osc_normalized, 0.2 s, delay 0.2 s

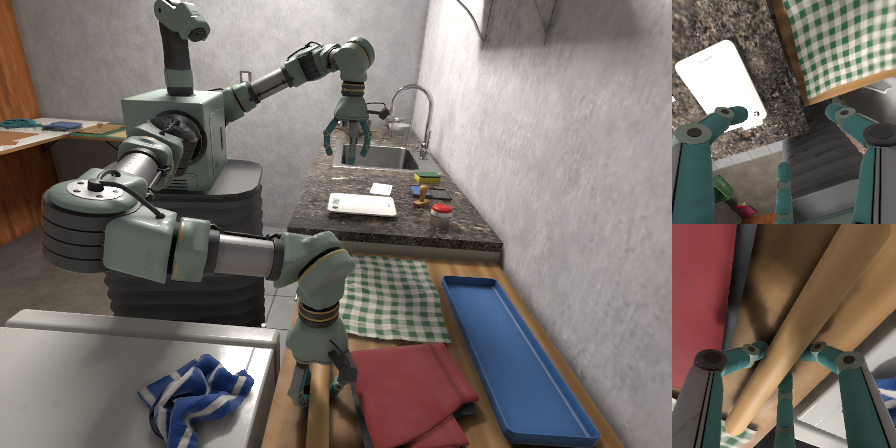R 339 -567 14, 0 0 -100, -99 11 0, 35, tips 0 -29 146, 20 13 144, -20 13 144. L 452 -31 278, 0 0 -100, 0 -100 0, 95, tips 0 60 147, 46 -27 147, -46 -27 147. Base. Camera 297 -1001 512, 13 90 -41, 99 -11 6

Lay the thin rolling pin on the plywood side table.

[0.017, 0.043, 0.119, 0.000, 0.000, 0.000, 0.76, 0.000, 0.007, -0.002, 0.000, 0.000, 0.000, 0.000, 0.000, 0.000, -0.021, -0.002, -0.054, 0.002, 0.001, 0.152, 0.10, 0.000, -0.035, 0.000, -0.040, 0.022, 0.000, 0.040, 0.022, 0.000, 0.000, 0.000, 0.000]
